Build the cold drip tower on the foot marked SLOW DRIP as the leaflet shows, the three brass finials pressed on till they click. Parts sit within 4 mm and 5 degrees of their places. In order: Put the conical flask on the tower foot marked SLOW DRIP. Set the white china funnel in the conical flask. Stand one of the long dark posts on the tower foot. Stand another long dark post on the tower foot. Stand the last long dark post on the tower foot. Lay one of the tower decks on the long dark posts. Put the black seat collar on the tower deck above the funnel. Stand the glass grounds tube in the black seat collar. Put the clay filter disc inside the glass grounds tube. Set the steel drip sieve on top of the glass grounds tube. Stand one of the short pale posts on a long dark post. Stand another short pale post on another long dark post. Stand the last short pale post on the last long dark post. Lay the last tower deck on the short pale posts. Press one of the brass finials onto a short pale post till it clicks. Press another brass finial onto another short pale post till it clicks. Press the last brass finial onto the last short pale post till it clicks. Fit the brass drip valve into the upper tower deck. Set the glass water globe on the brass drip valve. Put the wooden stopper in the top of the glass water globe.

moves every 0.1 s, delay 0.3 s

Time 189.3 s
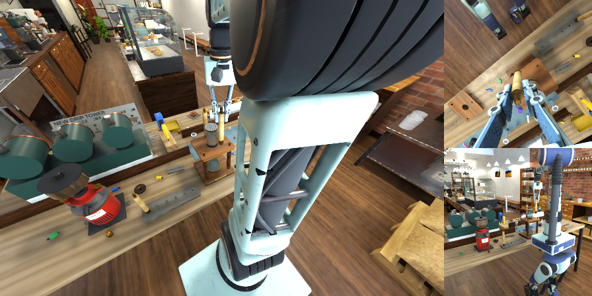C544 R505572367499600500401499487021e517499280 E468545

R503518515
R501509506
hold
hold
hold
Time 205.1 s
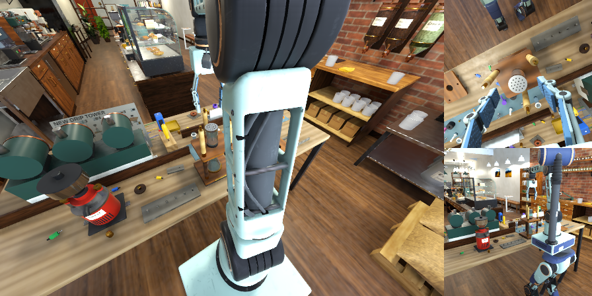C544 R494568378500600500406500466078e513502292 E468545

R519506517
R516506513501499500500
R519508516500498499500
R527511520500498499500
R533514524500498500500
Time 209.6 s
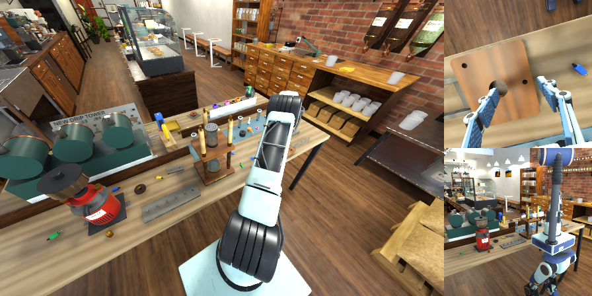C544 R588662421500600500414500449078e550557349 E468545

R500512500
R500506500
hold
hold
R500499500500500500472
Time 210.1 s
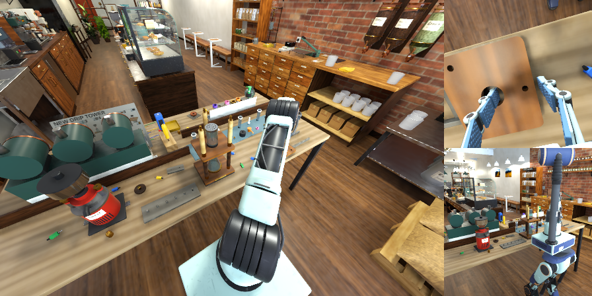C544 R587671422500600500414500449078e551562351 E468545

hold
R500500500
hold
hold
hold
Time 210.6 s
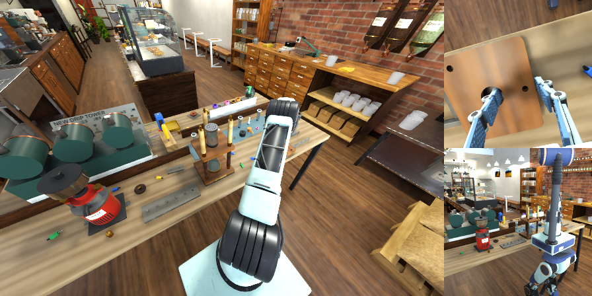C544 R587671422500600500414500449062e551562351 E468545

R500499500
R500494500
R500488500
R500485500
R500485500
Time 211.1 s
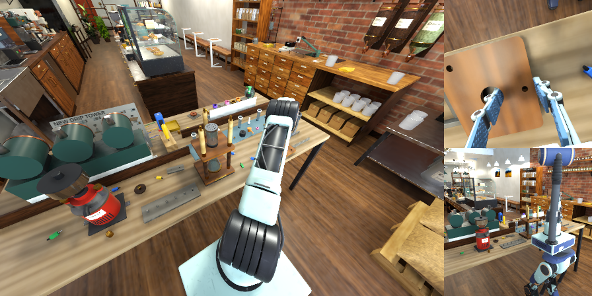C544 R587671421500600500414500449061e551562351 E468545

R500490500
hold
hold
hold
R495493500500502500500
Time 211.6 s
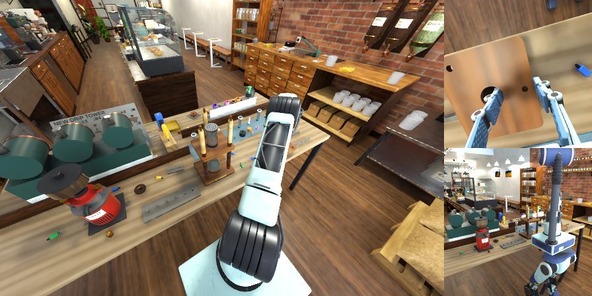C544 R587664421500600500414500449061e550559350 E468545

R489485499500505500500
R481474499500508499500
R474466498500511499500
R469460498500512500500
R467458498500513500500
R467457498500514500500
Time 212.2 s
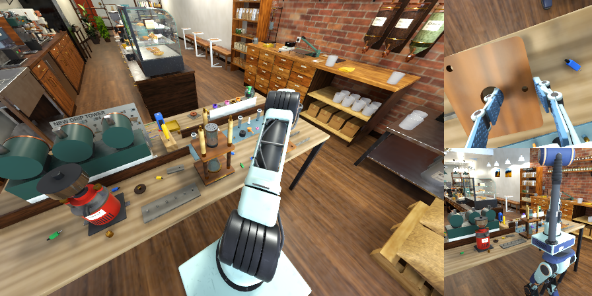C544 R582659421500600500410500456061e546553349 E468545

R467458498500513500500
R468458498499513501500
R468458498499514501500
R467457498500514500500
R467458497500513500500
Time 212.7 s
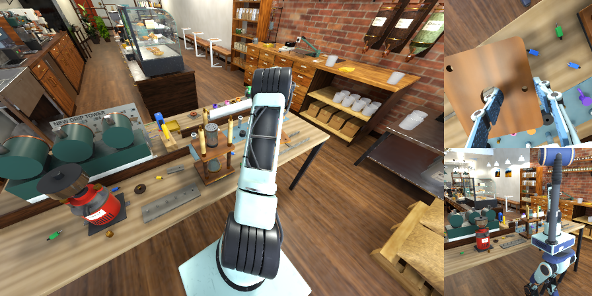C544 R565636420501600501402501479061e534536342 E468545

R467458498500513500500
R468458498500513500500
R468458498500513500500
R468458498500513500500
R467459498499514500500
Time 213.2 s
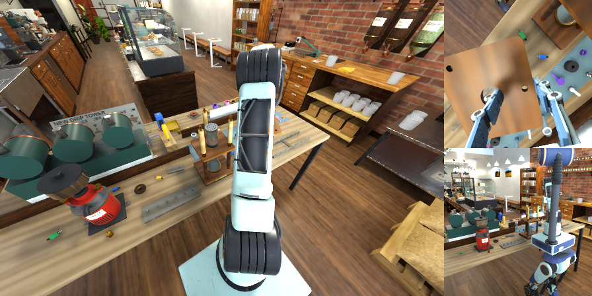C544 R547613419500600501400500506061e523526335 E468545

R466459497499514500500
R466461496500514500500
R465462494500515500500
R462464491500516500500
R461468489500517500500
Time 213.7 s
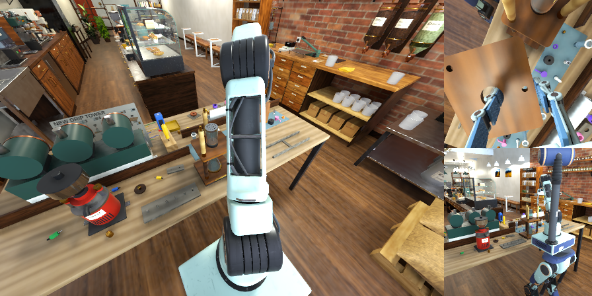C544 R529590418500600500405500532061e515522331 E468545

R462475487500518500500
R463482485500518501500
R463491481499518501500
R465499477499518500500
R469509475500517500500
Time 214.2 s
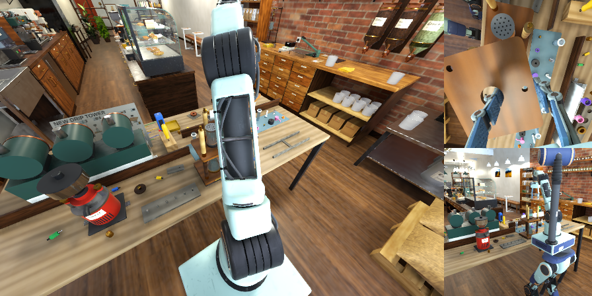C544 R508572413501600501420500560061e507518326 E468545

R472515475500515500500
R480515480499511500500
R488512487499507500500
R495507493499504500500
hold
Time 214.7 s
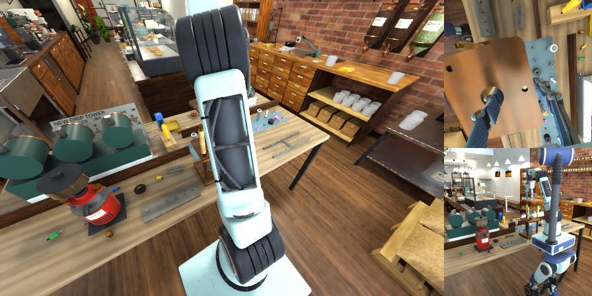C544 R490573400500600501444499583061e500511313 E468545

hold
hold
hold
R499500502
R498501503
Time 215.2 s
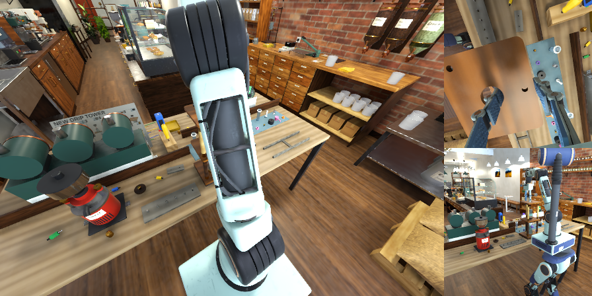C544 R486577397500600500450500587061e499510310 E468545

R497502504
R497503503
R498504503
R499504502
R500504501
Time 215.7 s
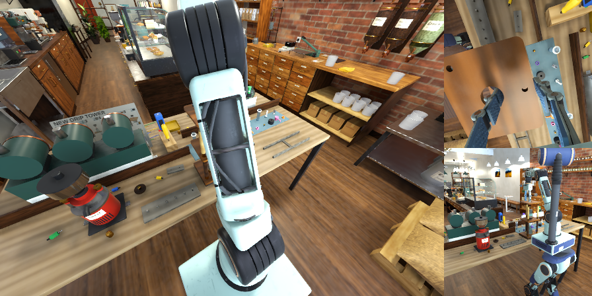C544 R486577398500600500450500587061e499511311 E468545

R500504499
R500505499
R500506500
R500500501
hold
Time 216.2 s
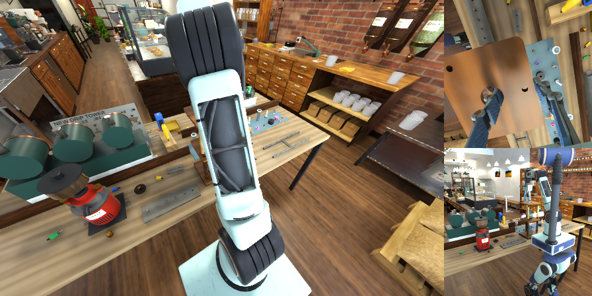C544 R485580399501600500450501587061e498511312 E468545

hold
hold
hold
hold
R500497500
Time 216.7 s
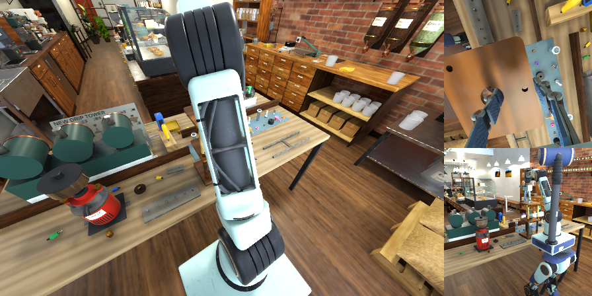C544 R485580399501600500450500587061e498511312 E468545

R500495500
hold
R500498499
hold
hold
R501499498
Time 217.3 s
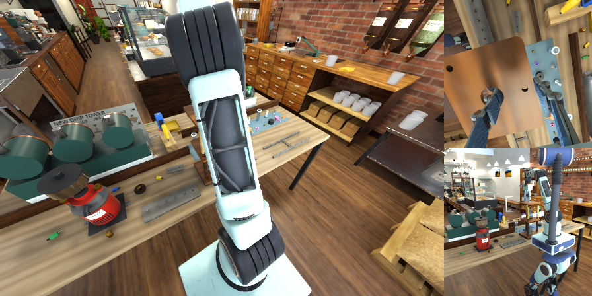C544 R485578399500600500450500587061e498511312 E468545

R502500496
R502499494
R502499494
hold
hold
hold
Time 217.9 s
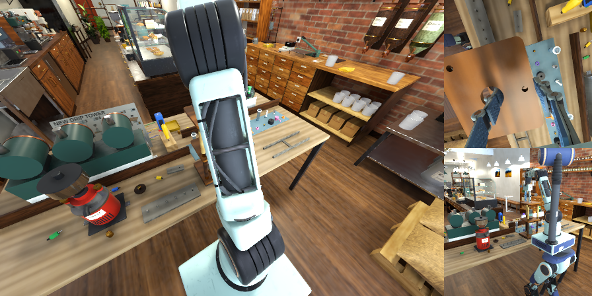C544 R486578397500600500450500587061e499510310 E468545

hold
hold
R500502500
R500504499
R500505499
R500504500
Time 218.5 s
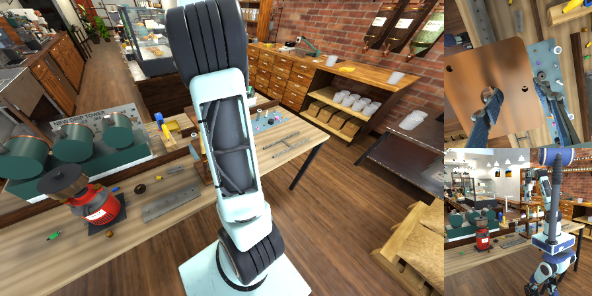C544 R486578396500600500450500587061e499510309 E468545

R500505500
R500505500
R500504500
R500504500
R500505499
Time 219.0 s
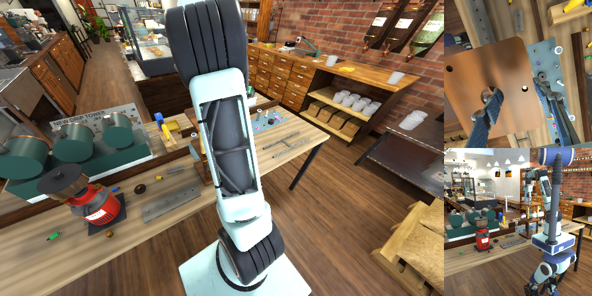C544 R486581396500600500450500587061e499510309 E468545

R500505499
R500504500
R500504500
hold
R500501500
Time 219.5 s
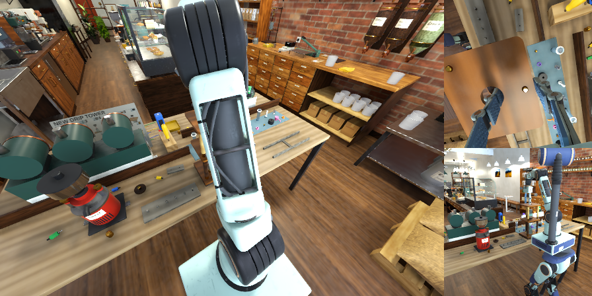C544 R486584396500600500450500587061e499510309 E468545

hold
hold
R500499500
hold
hold
hold
R500500500500500500513
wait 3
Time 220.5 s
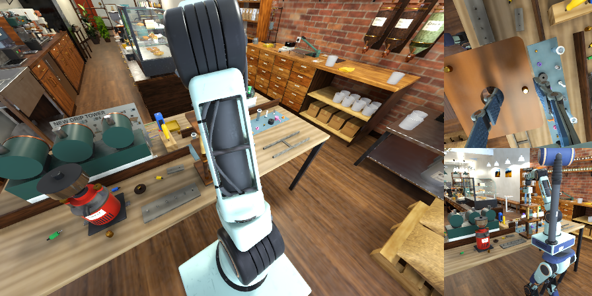C544 R486585396500600500450500587061e499510309 E468545

R500498500
R500492500
R499484499
R495476497500499501500
R491476494499498501468
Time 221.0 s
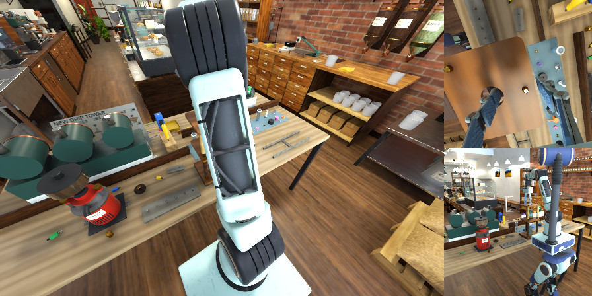C544 R486585396500600500450500587074e499510309 E468545

R488484492499497501500
R484493491499497501500
R478497487499497501500
R475499484499497501500
R475501483499499501500
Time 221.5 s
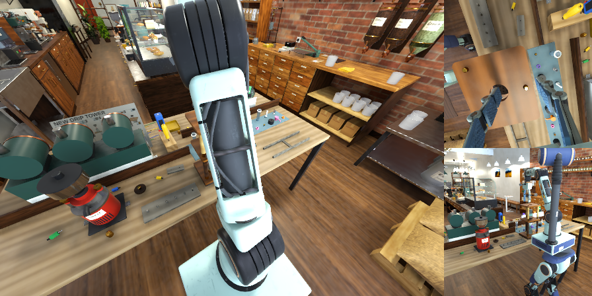C544 R482574394499600499448500585065e499509308 E468545

R478502485
R481504487500500501500
R481507485
R477512478500498500500
R472518471501495499500
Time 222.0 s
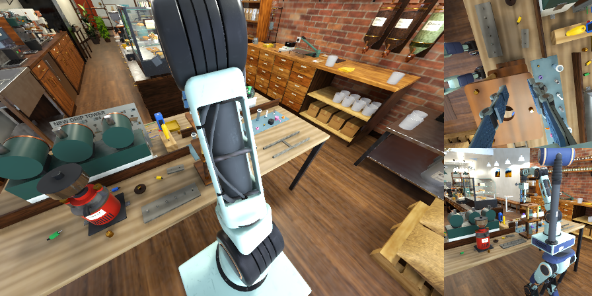C544 R470574386498600498445500584042e498508304 E468545

R472524467502492497500
R474528465502490497500
R474531465502489497500
R475531465503489497500
R475531465503489497500
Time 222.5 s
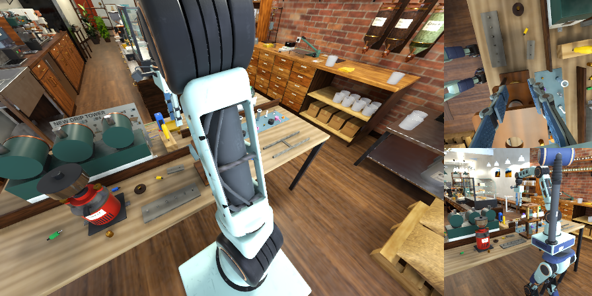C544 R457582373500600500439500580042e497505295 E468545

R475531464503489498500
R475530465503489498500
R475530464503489498500
R475531464503489498500
R475531465503489498500
